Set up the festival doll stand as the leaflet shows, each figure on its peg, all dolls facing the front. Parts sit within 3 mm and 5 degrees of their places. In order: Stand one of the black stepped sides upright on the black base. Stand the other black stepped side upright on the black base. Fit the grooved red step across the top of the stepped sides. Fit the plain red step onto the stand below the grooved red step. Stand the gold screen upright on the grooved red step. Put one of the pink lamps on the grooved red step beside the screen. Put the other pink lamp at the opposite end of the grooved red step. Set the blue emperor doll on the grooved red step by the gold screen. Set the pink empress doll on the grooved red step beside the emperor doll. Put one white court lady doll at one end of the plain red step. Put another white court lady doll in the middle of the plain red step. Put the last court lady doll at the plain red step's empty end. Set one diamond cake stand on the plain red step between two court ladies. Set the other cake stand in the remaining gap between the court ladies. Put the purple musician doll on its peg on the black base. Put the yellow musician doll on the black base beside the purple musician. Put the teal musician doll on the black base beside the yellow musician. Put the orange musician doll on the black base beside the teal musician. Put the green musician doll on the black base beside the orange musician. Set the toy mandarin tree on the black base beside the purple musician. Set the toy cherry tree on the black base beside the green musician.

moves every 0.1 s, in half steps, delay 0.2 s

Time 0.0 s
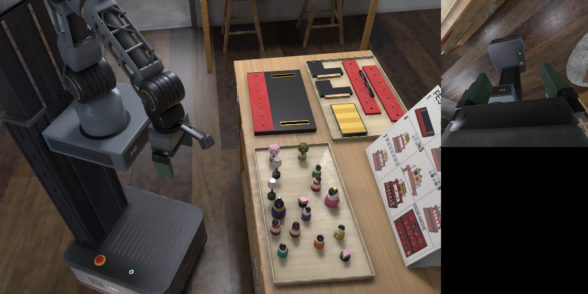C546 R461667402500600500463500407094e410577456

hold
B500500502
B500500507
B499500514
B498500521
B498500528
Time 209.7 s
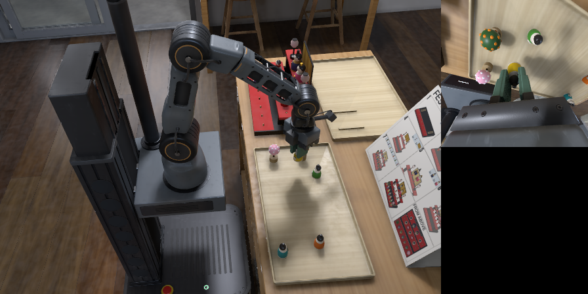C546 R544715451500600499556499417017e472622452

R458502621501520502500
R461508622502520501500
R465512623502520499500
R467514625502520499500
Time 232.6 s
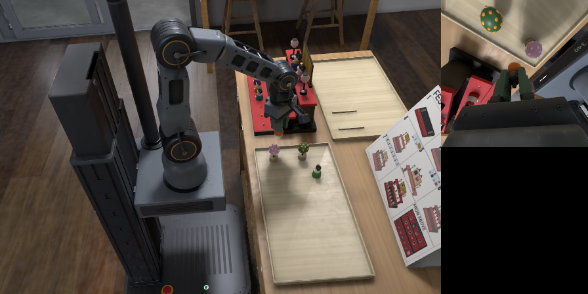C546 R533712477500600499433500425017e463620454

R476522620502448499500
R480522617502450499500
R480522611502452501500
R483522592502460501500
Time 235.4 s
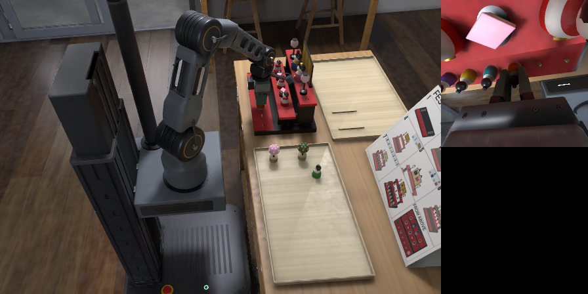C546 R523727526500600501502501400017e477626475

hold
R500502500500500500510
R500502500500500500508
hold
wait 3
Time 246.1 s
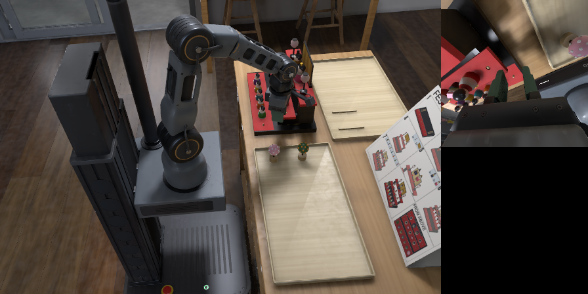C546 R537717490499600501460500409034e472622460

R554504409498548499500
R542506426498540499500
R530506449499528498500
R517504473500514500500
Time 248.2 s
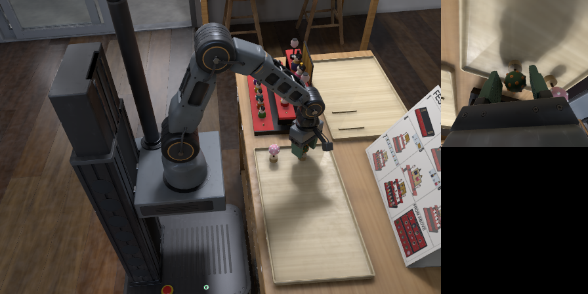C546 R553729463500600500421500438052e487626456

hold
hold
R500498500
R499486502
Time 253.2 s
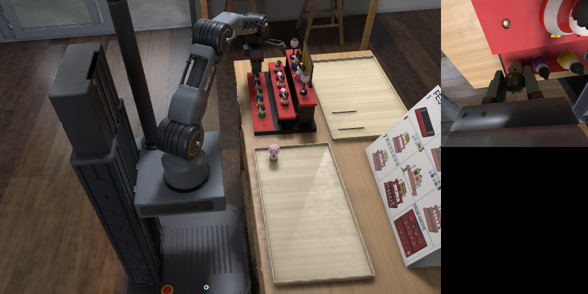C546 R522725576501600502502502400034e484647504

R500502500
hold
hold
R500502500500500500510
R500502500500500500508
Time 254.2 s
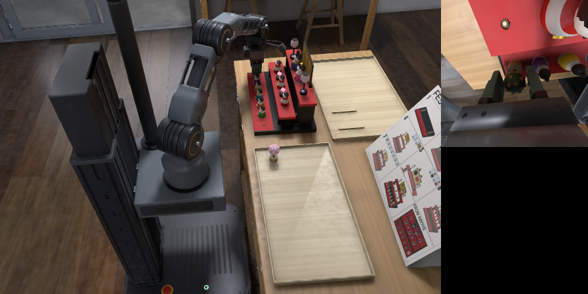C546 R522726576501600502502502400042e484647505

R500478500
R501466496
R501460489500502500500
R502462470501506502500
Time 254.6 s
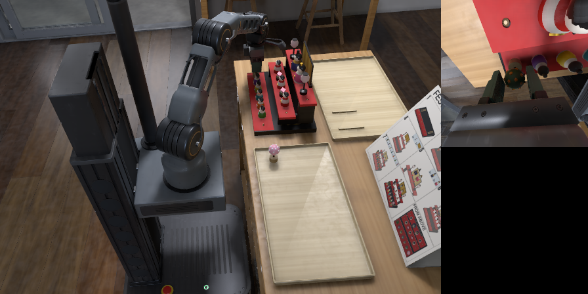C546 R522721575501600502502502400042e483646503

R503472443501508502500
R505482418500512500500
R505492397498516501500
R508498382498516501509
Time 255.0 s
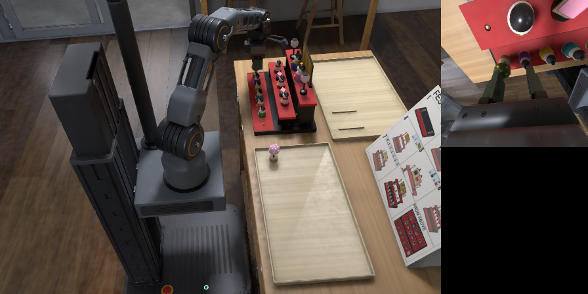C546 R523715567500600503498503400042e482640498

R508500376498518501500
R508502376498518501500
R508504376498518501500
R507504374498518501500
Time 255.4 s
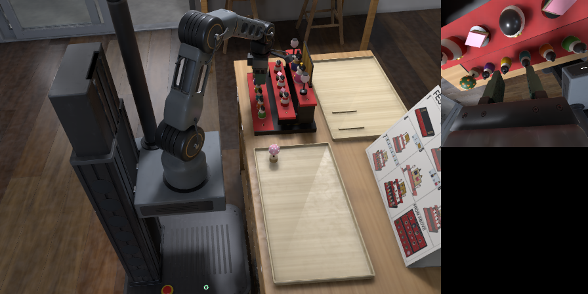C546 R524715537501600502483502402051e477627478

R507504374498518501500
R508504376498518501500
R508504376498518501500
R508504376498518501500
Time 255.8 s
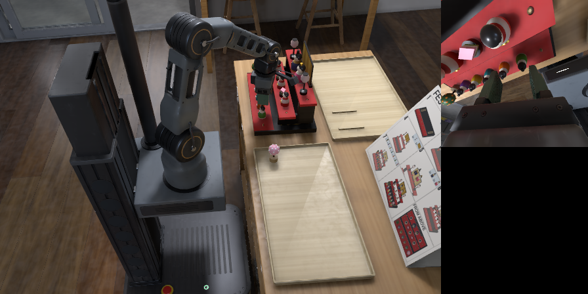C546 R526716510500600502469502405051e470622464

R510506375498518501500
R508506378498518501500
R507504380496518501500
R507504395496516501500
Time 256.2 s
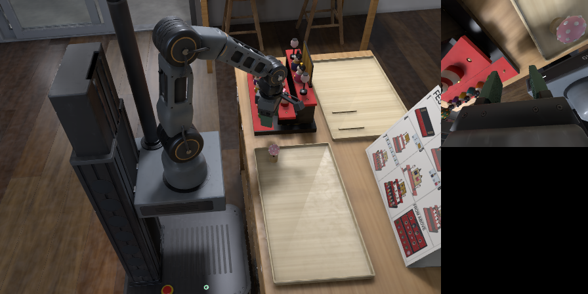C546 R528717486500600502458501409051e464621456

R509504417498512501500
R505504443498508499500
R504502470498504499500
R503502489
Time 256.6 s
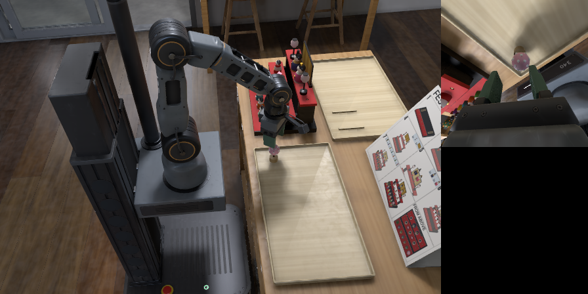C546 R529718465500600501448501415051e460620453

hold
R501500498
hold
hold
hold
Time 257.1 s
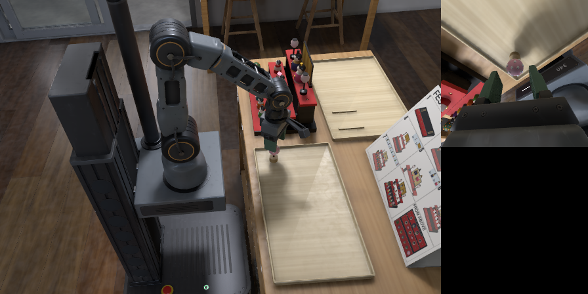C546 R529719462500600500447500415051e460620453

R500502500
R500508500
R500520500
R499530498
R499536498
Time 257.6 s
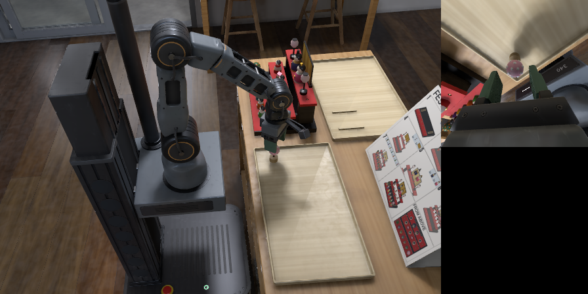C546 R529721462500600500447500415051e462620453

R500534500
R500524500
R498514501500500500478
hold
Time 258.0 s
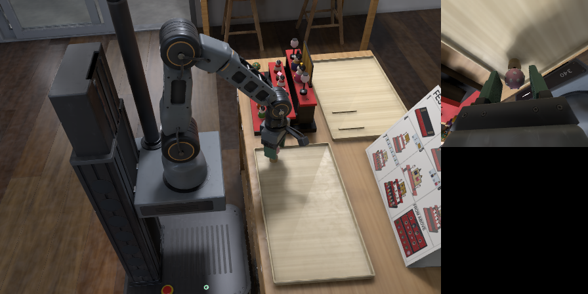C546 R529728462500600500447500415051e466621454

hold
hold
hold
hold
hold
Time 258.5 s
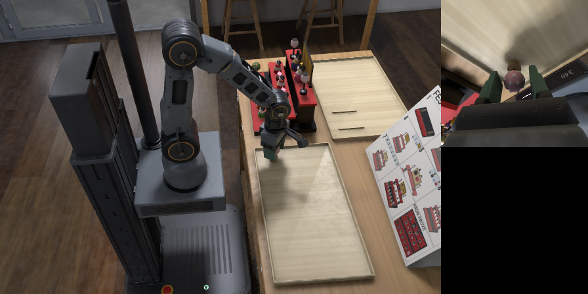C546 R529729462500600500447500415051e468621454

hold
hold
hold
R500498500500500500494
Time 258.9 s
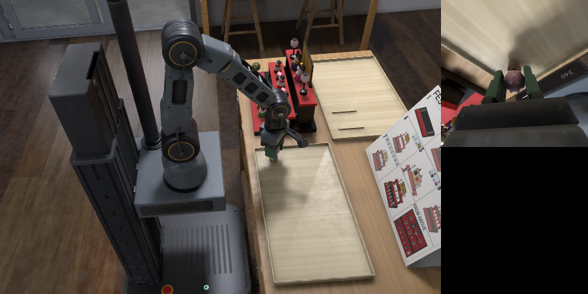C546 R529729462500600500447500415035e468621454

R501490502
R500482506500498500500
R497478521500490500500
R495478543500480500500
R490480571500470500500
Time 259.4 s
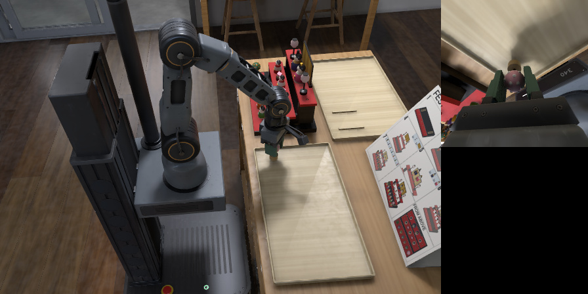C546 R529726463500600500448500414034e466621454

R488484594501460502500
R485488607502454501500
R486492609502454499500
R486494595502460499500
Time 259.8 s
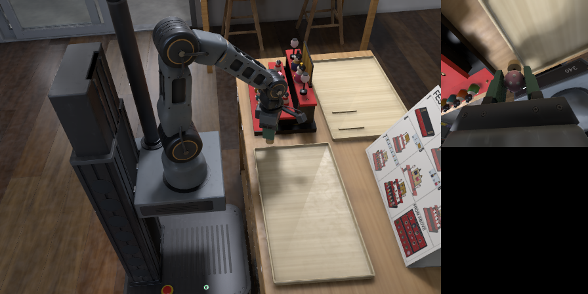C546 R527722480500600499472499404034e464621455

R489498575501468502500
R494498545501480502500
R497500521502490499500
R500500508502496499500
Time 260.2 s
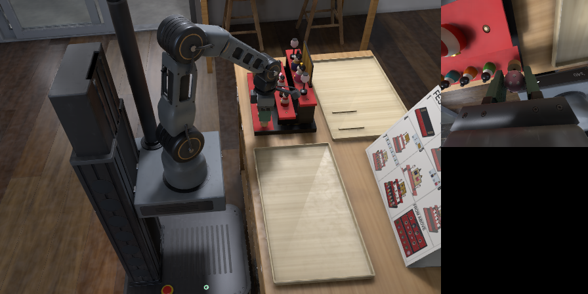C546 R524721500500600499500499400034e468621461

hold
hold
R499500498
hold
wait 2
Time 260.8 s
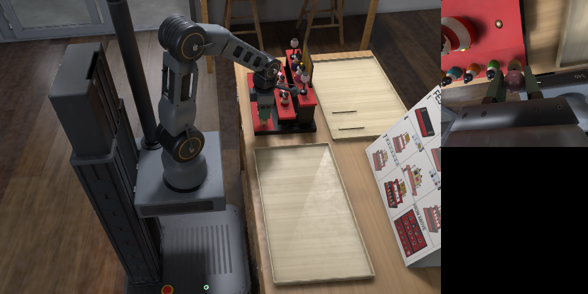C546 R524721501500600500502500400034e468622461

R500502500
hold
R499504498
R499504498
R500506500
R500506500
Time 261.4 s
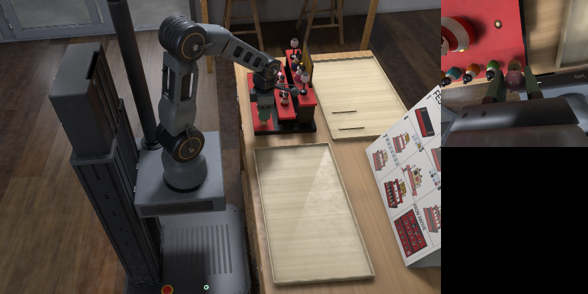C546 R523721501500600500502500400034e468622461

R500508500
R500508500
R500508500
R500506500
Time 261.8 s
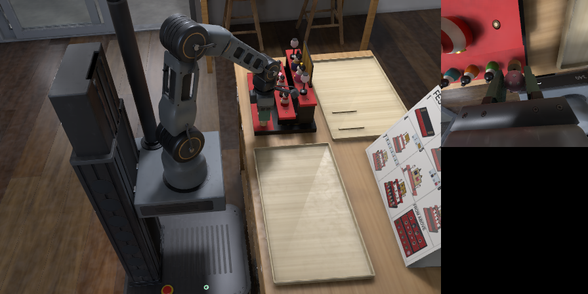C546 R524723501500600500502500400034e469622462

R500506500
R500508500
R500506500
hold
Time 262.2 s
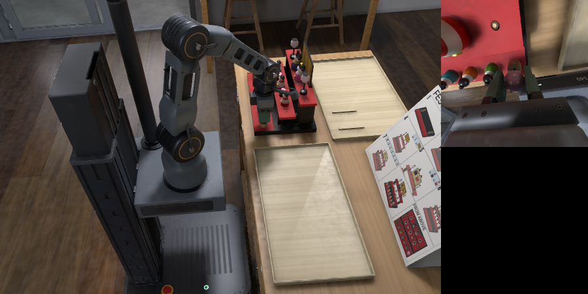C546 R523724501500600500502500400034e470622462

hold
R499502498499500502510
R499502498499500502508
R500502500500500500500
hold
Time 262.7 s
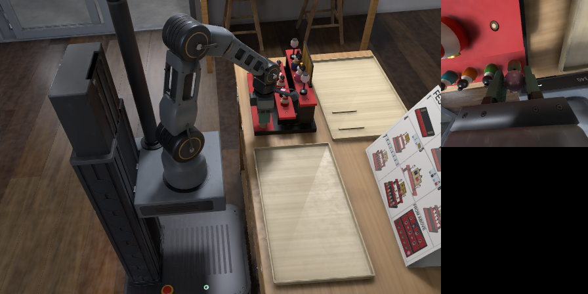C546 R523725501499600500502500400034e470622463

hold
hold
R500490500
R500472500
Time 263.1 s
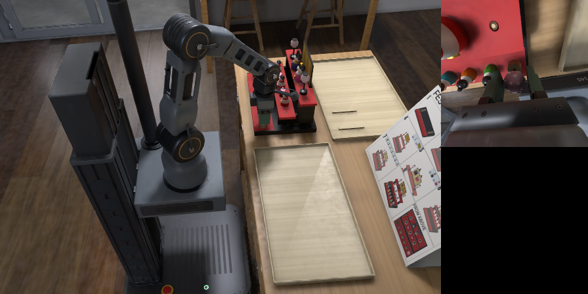C546 R523725501499600500502500400042e470622463

R499456504
R496444516499500498500
R490438538500500494540
R481434569499500490540
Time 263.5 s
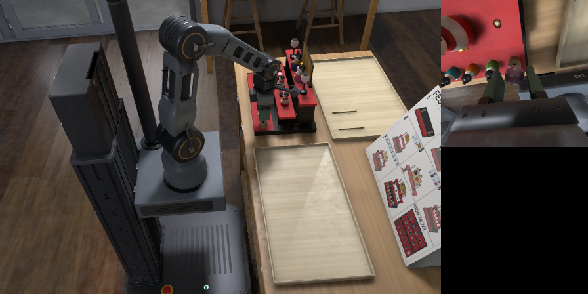C546 R523720501500600500502500400042e467621461

R474434596501500487540
R468434612502500485540
R468434610500500485540
R471436599501500487537
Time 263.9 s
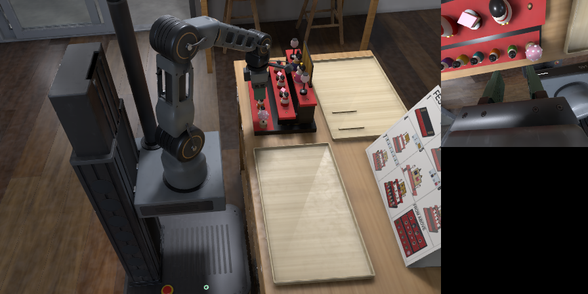C546 R518704518508600500502500400052e463621461

R480444572502500491500
R490452538501500496500
R496468516501500498500
R499486504
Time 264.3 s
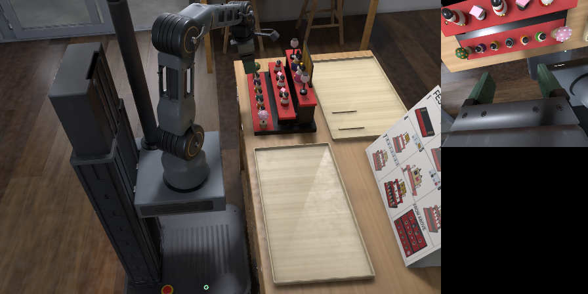C546 R513691536516599500502500400084e464622465

hold
hold
hold
hold
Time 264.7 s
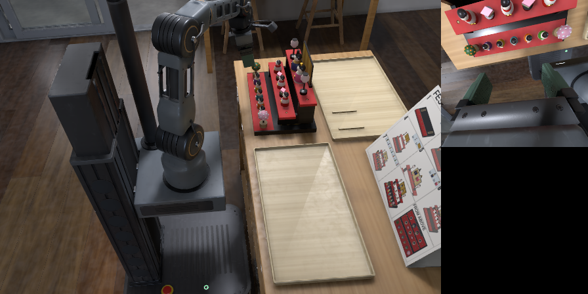C546 R512687538518598500502500400094e463622465

hold
hold
hold
hold
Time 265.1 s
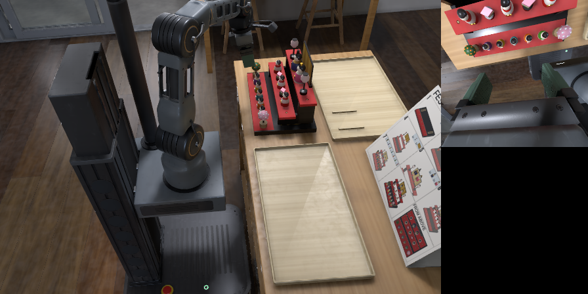C546 R512687538517598500502500400094e463622465

hold
hold
hold
hold
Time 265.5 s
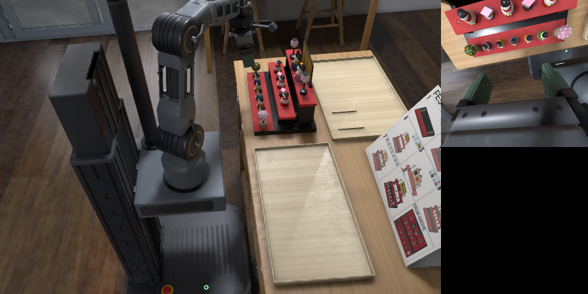C546 R512687538517598500502500400094e463622465

done
